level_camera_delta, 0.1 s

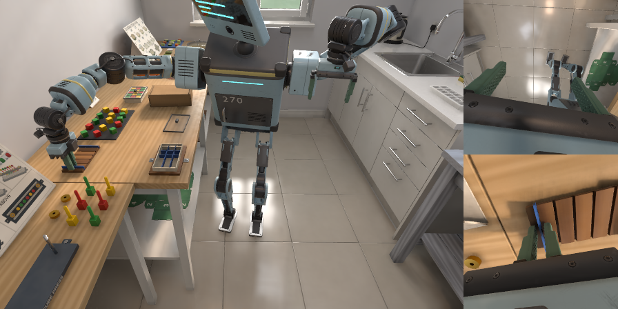R -614 648 785, -1 100 1, -1 -1 100, 13. L 330 376 826, 0 100 0, -98 0 19, 110. Base. Camera 675, 0 60 80, 100 -1 0

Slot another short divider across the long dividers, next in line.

R500502500500500500497 L500500500 B500500500
